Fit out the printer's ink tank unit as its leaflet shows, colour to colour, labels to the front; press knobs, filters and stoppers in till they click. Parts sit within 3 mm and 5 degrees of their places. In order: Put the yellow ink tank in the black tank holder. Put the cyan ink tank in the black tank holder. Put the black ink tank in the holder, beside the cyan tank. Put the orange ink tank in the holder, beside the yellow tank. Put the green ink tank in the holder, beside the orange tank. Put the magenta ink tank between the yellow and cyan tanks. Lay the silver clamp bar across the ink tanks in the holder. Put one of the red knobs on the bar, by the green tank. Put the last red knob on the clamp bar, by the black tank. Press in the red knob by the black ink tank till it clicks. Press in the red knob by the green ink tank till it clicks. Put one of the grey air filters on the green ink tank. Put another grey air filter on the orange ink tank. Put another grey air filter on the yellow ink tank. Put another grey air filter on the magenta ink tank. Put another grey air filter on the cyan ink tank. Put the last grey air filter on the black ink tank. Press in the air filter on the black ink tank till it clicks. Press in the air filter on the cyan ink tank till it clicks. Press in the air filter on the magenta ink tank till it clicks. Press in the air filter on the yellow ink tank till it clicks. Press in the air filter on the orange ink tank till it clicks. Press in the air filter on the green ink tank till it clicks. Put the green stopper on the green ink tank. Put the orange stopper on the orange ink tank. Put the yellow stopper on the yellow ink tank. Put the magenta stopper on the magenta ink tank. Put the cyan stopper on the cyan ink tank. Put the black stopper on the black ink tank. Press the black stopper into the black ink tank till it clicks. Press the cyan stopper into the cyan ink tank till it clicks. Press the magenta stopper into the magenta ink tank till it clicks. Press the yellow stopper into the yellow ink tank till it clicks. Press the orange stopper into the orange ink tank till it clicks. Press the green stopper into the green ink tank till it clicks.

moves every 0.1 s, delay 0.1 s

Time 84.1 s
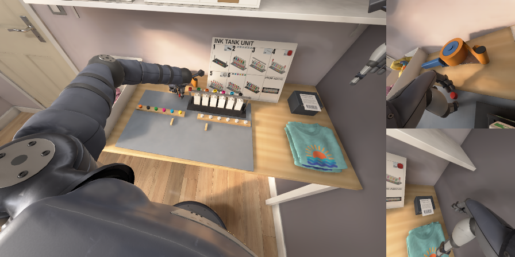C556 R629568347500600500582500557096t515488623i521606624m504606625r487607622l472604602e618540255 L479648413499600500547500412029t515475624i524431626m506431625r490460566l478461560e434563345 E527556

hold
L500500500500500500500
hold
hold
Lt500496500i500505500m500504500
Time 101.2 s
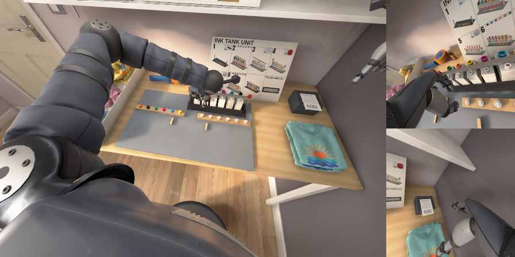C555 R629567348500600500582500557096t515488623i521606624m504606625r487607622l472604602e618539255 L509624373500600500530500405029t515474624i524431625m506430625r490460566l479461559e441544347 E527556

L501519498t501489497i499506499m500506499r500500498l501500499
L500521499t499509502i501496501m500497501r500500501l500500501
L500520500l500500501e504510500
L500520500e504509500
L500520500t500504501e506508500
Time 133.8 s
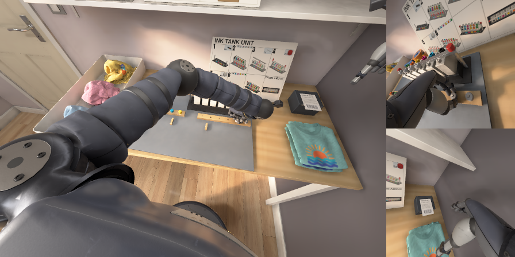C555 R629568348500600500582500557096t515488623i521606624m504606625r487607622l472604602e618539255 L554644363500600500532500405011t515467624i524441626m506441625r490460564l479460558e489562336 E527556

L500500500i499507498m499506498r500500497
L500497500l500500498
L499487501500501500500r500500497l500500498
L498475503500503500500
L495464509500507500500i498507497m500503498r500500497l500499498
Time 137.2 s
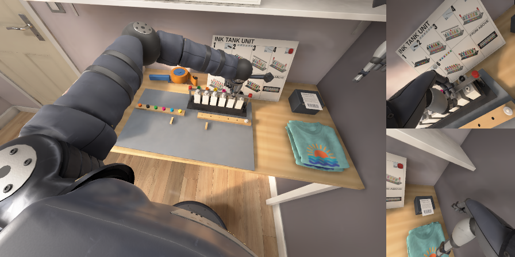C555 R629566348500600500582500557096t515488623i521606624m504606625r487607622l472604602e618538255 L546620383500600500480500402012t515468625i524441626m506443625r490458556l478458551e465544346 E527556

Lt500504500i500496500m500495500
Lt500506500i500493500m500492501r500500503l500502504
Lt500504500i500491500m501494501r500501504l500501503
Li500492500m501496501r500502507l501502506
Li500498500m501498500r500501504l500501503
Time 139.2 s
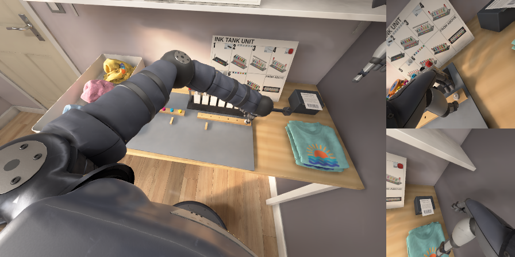C556 R629566347500600500582500557096t515488623i521606624m504606625r487607622l472604602e618538255 L565642361500600500480500402029t514475625i524431625m506431625r490460566l479461559e486559337 E527556

hold
hold
hold
L500500500
Lt501495500i500504500m500504500
Lt501494500i500505500m500505500
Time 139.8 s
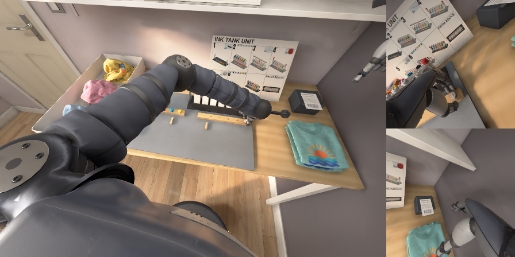C556 R629566347500600500582500557096t515488623i521606624m504606625r487607622l472604602e618538255 L565643361500600500480500402029t514475625i524431625m506431625r490460566l479461559e487559337 E527556

Li500505500m500505500
Lt500495500i500505500m500505500
Lt500495500i500505500m500506500
Lt500495500i500505500m500501500
Lt500499500i500501500m500503499
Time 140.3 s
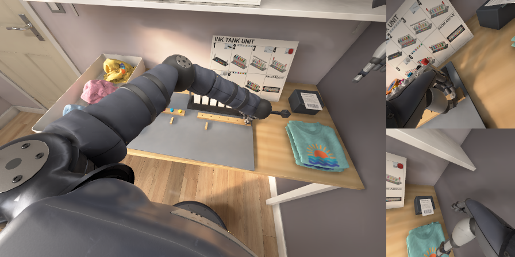C556 R629566347500600500582500557096t515488623i521606624m504606625r487607622l472604602e618538255 L565643361500600500480500402016t515467625i524438626m506436627r490460566l479461559e487559337 E527556

Lt500495498i499503499m500504498r500500499
Lt501491497i499505498m500507497r500500497l500500497
Lt501488496i499506498m499508497
L500500499r500500497
L500497499r500500497l501500498
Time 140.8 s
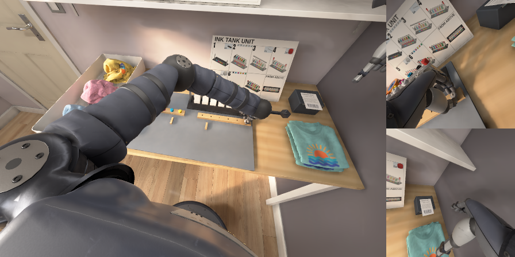C556 R629566347500600500582500557096t515488623i521606624m504606625r487607622l472604602e618538255 L565643361500600500480500402014t515466624i524438626m506436626r490460563l479460557e487559337 E527556

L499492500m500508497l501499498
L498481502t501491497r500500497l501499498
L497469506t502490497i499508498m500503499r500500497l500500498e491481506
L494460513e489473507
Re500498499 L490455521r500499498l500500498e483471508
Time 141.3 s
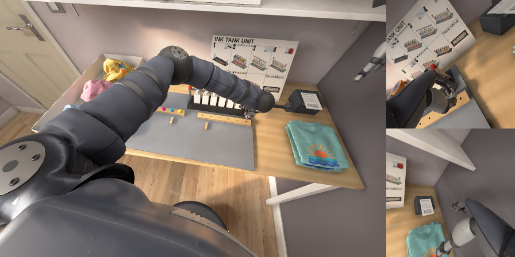C556 R629566347500600500582500557096t515488623i521606624m504606625r487607622l472604602e618538255 L564633362500600500480500402010t515464624i524439626m506440625r491460559l479460554e484555339 E527556

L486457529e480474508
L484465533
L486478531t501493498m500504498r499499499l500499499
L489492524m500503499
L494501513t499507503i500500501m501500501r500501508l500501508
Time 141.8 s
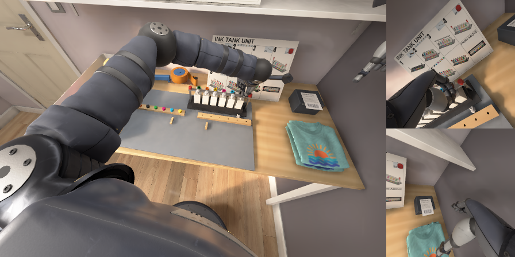C556 R629566347500600500582500557096t515488623i521606624m504606625r487607622l472604602e618538255 L557616377500600500480500402000t516456621i523445624m506443623r490459557l479459552e476544343 E527556

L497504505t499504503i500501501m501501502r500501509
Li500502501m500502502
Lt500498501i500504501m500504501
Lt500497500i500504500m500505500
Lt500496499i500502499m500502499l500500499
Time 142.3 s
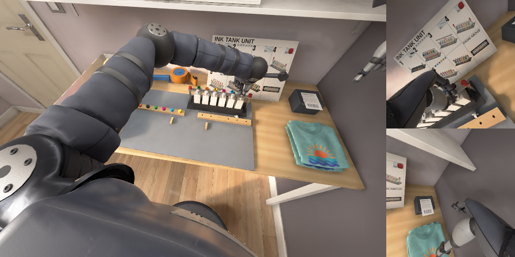C556 R629566347500600500582500557096t515488623i521606624m504606625r487607622l472604602e618538255 L556617380500600500480500402000t515459624i524448626m506447626r490460566l479461560e474544343 E527556

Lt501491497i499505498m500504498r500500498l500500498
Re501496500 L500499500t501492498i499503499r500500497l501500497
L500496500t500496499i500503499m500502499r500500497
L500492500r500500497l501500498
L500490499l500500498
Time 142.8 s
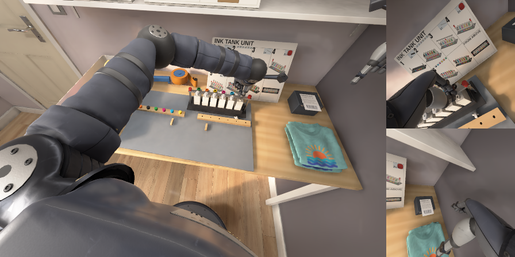C555 R629568347500600500582500557096t515488623i521606624m504606625r487607622l472604602e618539255 L556618380500600500480500402000t515457624i524449626m507448625r490460563l479461557e474545343 E527556

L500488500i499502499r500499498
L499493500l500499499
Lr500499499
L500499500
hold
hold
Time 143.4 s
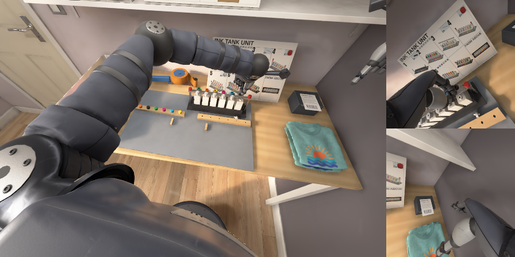C556 R629568347500600500582500557096t515488623i521606624m504606625r487607622l472604602e618539255 L556614380500600500480500402000t515457624i524448625m507448625r490459561l479460555e474543343 E527556

Lt500501500i500495501m499503498
Lt499518503i500480504m498511486r500500501
Lt498536503i497463503m498514469r500500502l500501501
Lt498543500i495459499m499507458r500501504l500500502
Lt502532498i492466495m501498465r500501504l500500502
Lt502524495l500500502
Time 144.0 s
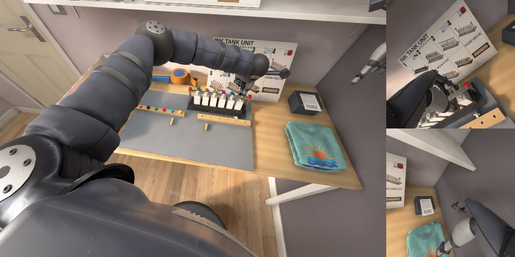C556 R629568347500600500582500557096t515488623i521606624m504606625r487607622l472604602e618539255 L556614380500600500480500402036t513488628i522414629m504462594r490459563l479460556e474543343 E527556

Lr500500502l500500502
Li498495498m501499498
Li499497499l500501501
Lt500501500
hold
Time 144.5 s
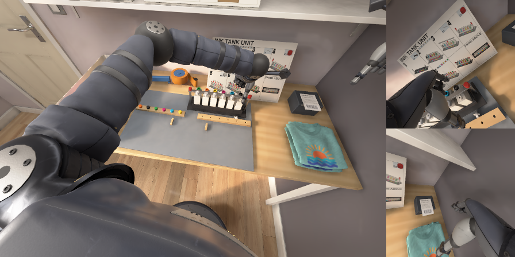C556 R629568347500600500582500557096t515488623i521606624m504606625r487607622l472604602e618539255 L556614380500600500480500402071t515512623i515396624m506456574r490460566l478460559e474543343 E527556

Ll501500501
L500500500500501500500
L500500499500505501500
L500500497501511503500t500495501i500505501
L499499495502519505500t500488502i500511502
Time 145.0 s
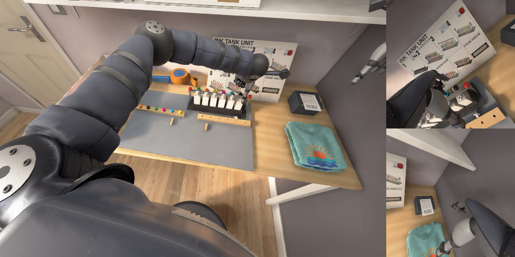C556 R629568347500600500582500557096t515488623i521606624m504606625r487607622l472604602e618539255 L556614380499600500477500403072t515512623i515394624m506456574r490460566l479461560e473543344 E527556

L499499493503526507500t500487501i500512501e490492502
L500500492504530508500t500487500i500513500
L500500491505532508500t500490500i500512500
L499500491506533507500t500488500i500512500
L499500491507533506500t500487500i500513500e486493502
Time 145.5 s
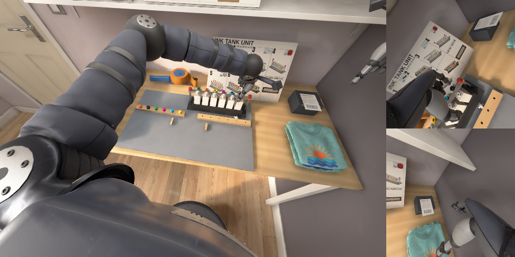C556 R629568347500600500582500557096t515488623i521606624m504606625r487607622l472604602e618539255 L556614376489599510435500424046t515495624i515412625m506456574r490460566l479461560e468541345 E527556

L498501491508533505500t500489500i500512500
L498500491508533504500t500491500i500505500
L498500491509533503500t500493500i500505500
L497500491509533502500t500499499i500504499r500500499l500500499e485494501
L497502491509532501500t500495499i500510499m500500497r500500497l500500498e488494501
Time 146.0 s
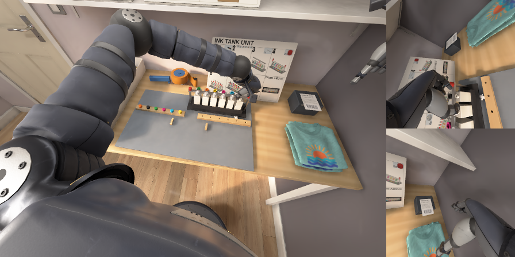C556 R629568347500600500582500557096t515488623i521606624m504606625r487607622l472604602e618539255 L555614372494594533402501481022t515479625i515427625m506456574r490460566l479461560e459538346 E527556

L497504492508530500500t500499500i500501500m499500500r499500500l500501500
L497511494507524500500t500495500i500503500m500500499r500500499l500500499
L498519496505516500500t500500501i500496501m500500502r500500501l500500501
L499527498502509500500t500501500r500500501
L500533499
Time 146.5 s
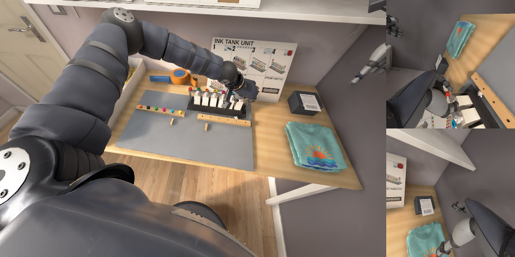C555 R629568348500600500582500557096t515488623i521606624m504606625r487607622l472604602e618539255 L554619369510589544402500522016t515475624i515432625m506456573r490460565l479461559e456539347 E527556

L500536500
L500535500
L499530500
L499524500
L500515500
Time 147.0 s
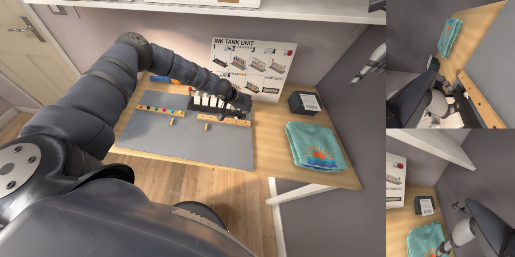C556 R629568347500600500582500557096t515488623i521606624m504606625r487607622l472604602e618539255 L554636369511589544403500525020t515477624i515429626m506456574r490460566l479461559e458551347 E527556

L501508499
hold
L500501500
hold
hold
L499504500500501500500e503498500
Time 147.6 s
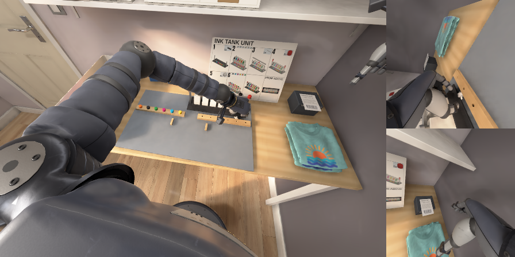C556 R629568347500600500582500557096t515488623i521606624m504606625r487607622l472604602e618539255 L554641369511589544403500525020t515477624i515429626m506456574r490460566l479461559e459555347 E527556

L499508500500502500500e503499499
L499511500500502500500e503502499
L499513499e503507499
L499512499500501500500
L500507500
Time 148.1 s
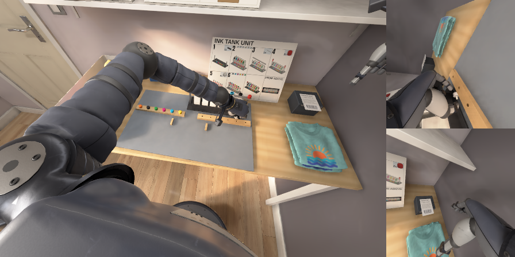C555 R629568347500600500582500557096t515488623i521606624m504606625r487607622l472604602e618539255 L554645369512589543404500527020t515477624i515429626m506456574r490460566l479461559e461556346 E527556

L500504500
hold
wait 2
Lt500495500i500506499
Li500506500
Lt500495500i500506500
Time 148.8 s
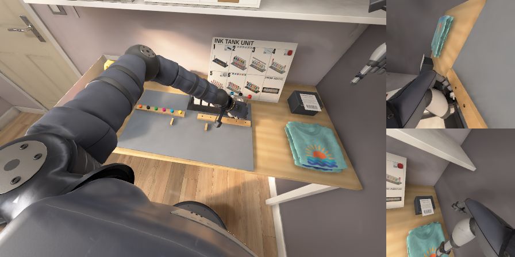C556 R629568347500600500582500557096t515488623i521606624m504606625r487607622l472604602e618539255 L554647369513589543404500528019t515477624i515430626m506456574r490460566l479461559e461557346 E527556

Lt500496500i500505500
Lt499496500i500506500
Lt500496500i501506500
Lt500499500i500503499
Lt501495499i501506498m500500498r500499498l500500499
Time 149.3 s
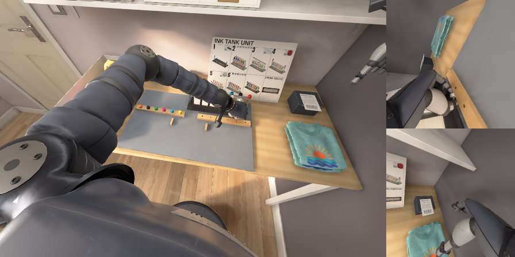C556 R629568347500600500582500557096t515488623i521606624m504606625r487607622l472604602e618539255 L554647369513589543404500528009t515471625i515437626m506456574r490460566l479461559e461557346 E527556

Lt501494498m500500497r500500497l501500497
Lt501492498i501507498
Lt500496499m500500497r500500497
L500500500m500500497r500500497l500500498
Lt500498500i500503500m500500497
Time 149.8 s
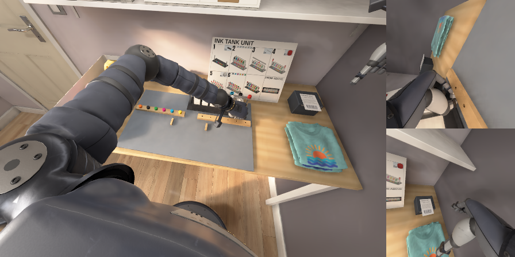C556 R629568347500600500582500557096t515488623i521606624m504606625r487607622l472604602e618539255 L554647369513589543404500528005t515468624i516440625m506456571r490460563l479461557e461557346 E527556

L500499500m500500497r500499498l500499498
L500497500
L500495500t500495499i501504499m500500499
L499491499
L498489495
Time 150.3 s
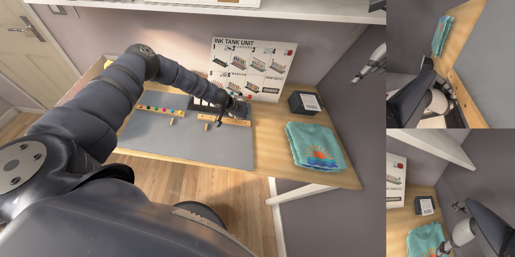C556 R629568347500600500582500557096t515488623i521606624m504606625r487607622l472604602e618539255 L554646369513589543404500528005t515469624i516441626m507456568r490459560l479460554e461557346 E527556

L496489490
L493492484
L490495477
L488498472
L487499470
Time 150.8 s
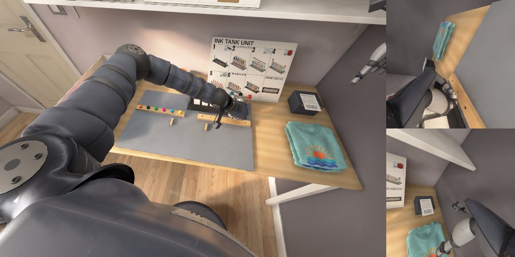C556 R629568347500600500582500557096t515488623i521606624m504606625r487607622l472604602e618539255 L550642361513589543404500528005t515468624i516441626m507456568r490459560l479460554e451560347 E527556

L487501470
L487503472
L489506474
L490508477
L492509482
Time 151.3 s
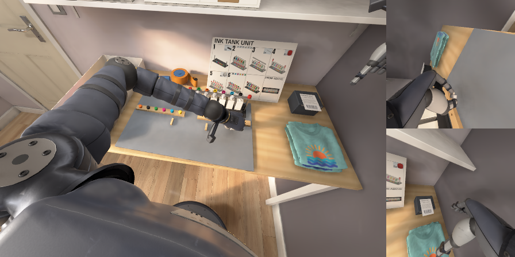C556 R629568347500600500582500557096t515488623i521606624m504606625r487607622l472604602e618539255 L544643347513589544404500528005t515468624i516441626m507456568r490459560l479460554e443567345 E527556

L495510488
L498508494
L499506498
L500503500
hold
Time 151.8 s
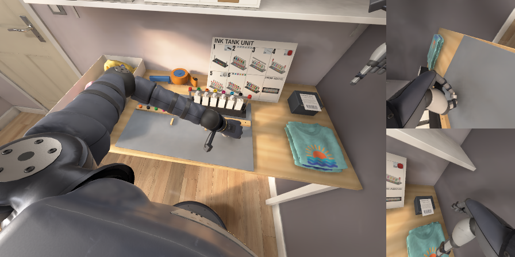C556 R629568347500600500582500557096t515488623i521606624m504606625r487607622l472604602e618539255 L542647342513589544404500528005t515468624i516441626m507456568r490459560l479460554e441572344 E527556

hold
Lt501497499
Lt500499500i500501500
Lt500501500i500499500
Lt500502500i500498500
